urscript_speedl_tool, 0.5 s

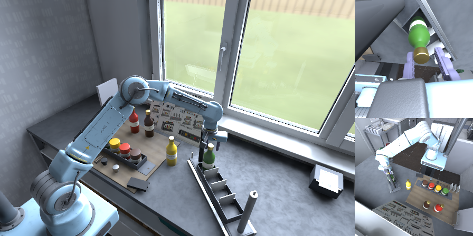R 149 672 711, 0 100 0, 98 0 -19, 39. Base. Camera 886, 1 58 81, 100 -1 0

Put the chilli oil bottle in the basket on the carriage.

speedl(in_tool([0.042, -0.080, -0.147, 0.00, 0.00, 0.01]), a=5)
rq_move(116)
set_base([0.000, 0.000, 0.000])
